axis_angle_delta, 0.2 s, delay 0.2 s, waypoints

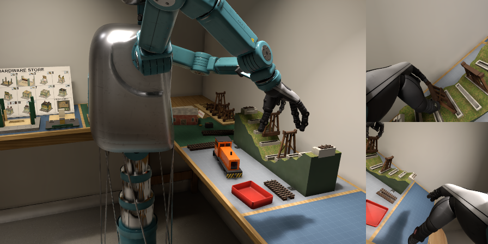R 372 -429 307, 0 0 -100, 100 0 0, 96, tips 15 -12 123, 21 106 124, 4 106 125. L 585 -2 216, 1 0 -100, -99 -14 -1, 37, tips 15 -10 124, 15 -79 125, 6 -45 63. Base. Camera -95 -1207 608, 22 92 -32, 97 -23 2

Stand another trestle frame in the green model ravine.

right position: 0.0 0.0 0.0
left position: 0.0 0.1 -2.2; rotation: -0.37 0.78 0.50 0.7; gripper: 2.2; thumb: 0.0 -1.5 -0.1; index: 0.1 1.3 -0.2; middle: 0.0 0.0 0.0
base: 0.0 0.1 0.0
